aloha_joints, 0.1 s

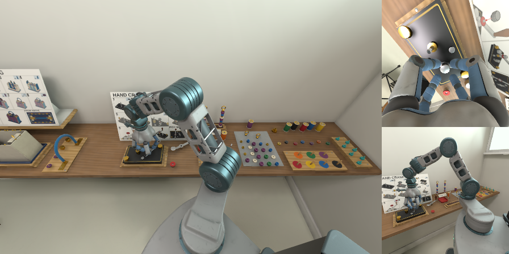R joints 65 -77 28 101 0 51 127, 520 -68 83, 0 0 -100, -42 -91 0, 36, tips 0 -28 157, 28 0 157, 0 28 157, -28 0 157. Torso joints 567. Base. Head -43 45. Camera -1 107 742, 52 -48 -71, -68 -73 0
[1.139, -1.350, 0.481, 1.763, 0.002, 0.897, 2.215, 0.23, 0.000, -0.028, 0.157, 0.028, 0.000, 0.157, 0.000, 0.028, 0.157, -0.028, 0.000, 0.157, 0.567, 0.000, 0.000, 0.000, -0.752, 0.785]

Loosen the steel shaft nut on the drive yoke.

[1.137, -1.348, 0.503, 1.776, 0.002, 0.862, 2.253, 0.23, 0.000, -0.028, 0.156, 0.028, 0.000, 0.157, 0.000, 0.028, 0.157, -0.028, 0.000, 0.157, 0.567, 0.000, 0.000, 0.000, -0.752, 0.785]
